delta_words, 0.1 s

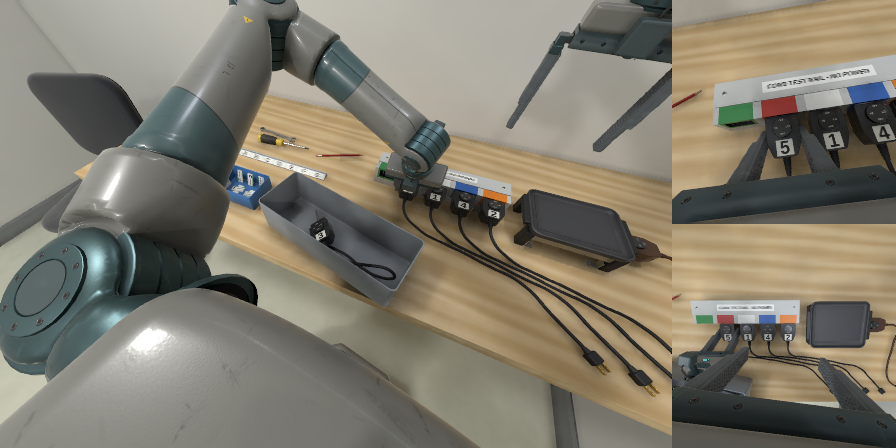R 399 227 380, 0 100 0, 84 0 -54, 128. L 214 472 478, 20 87 45, 91 0 -41, 54. Camera 1360, 0 80 60, 100 0 0

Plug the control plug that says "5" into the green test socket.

R right 0 tipaway 0 L near 3 tipaway 0 close 10
